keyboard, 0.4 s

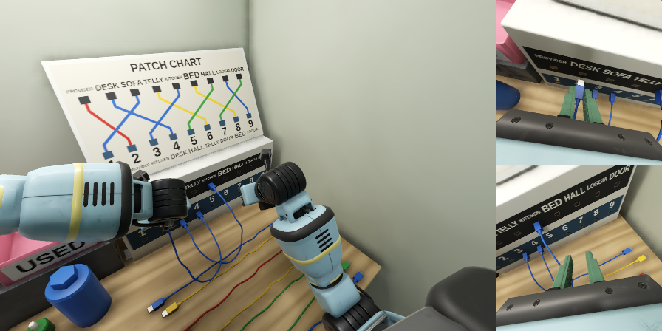R 11 414 459, -27 73 63, 92 1 39, 25. L -235 427 394, -41 75 52, 79 1 61, 15. Base. Head -22 34. Camera 603, 0 56 83, 100 0 0

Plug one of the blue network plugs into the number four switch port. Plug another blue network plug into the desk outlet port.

L> a5 w7 x15
